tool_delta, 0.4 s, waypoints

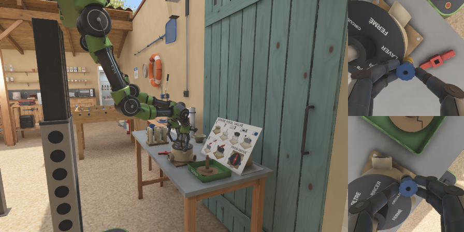R 66 398 1192, -4 100 -7, -49 -9 -87, 25, tips 0 -20 145, 12 22 146, -12 22 146. L -1 398 1338, 7 100 -5, -84 9 53, 25, tips 0 22 145, 12 -19 147, -12 -19 147. Base. Camera 1329, 0 17 99, 100 1 0

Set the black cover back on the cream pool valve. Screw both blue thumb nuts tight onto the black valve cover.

R499502501499509394506t500497500i500502500m500502500 L500499501500490395514t500507500i500493500m500493500 B500500500
